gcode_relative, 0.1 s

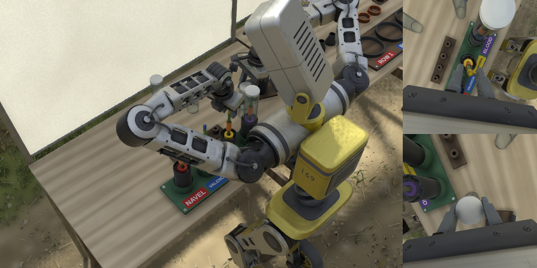R 364 -109 133, 5 28 -96, 98 -17 0, 46. L 262 69 237, 6 -28 -96, -99 -17 -1, 26. Base. Camera -386 707 1261, 49 -39 -78, -65 -76 -3

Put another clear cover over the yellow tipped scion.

T1 G91 G1 X0.0 Y0.0 Z0.0 A0.0 B0.0 C0.0 S43.8
T2 G91 G1 X0.3 Y-0.3 Z5.7
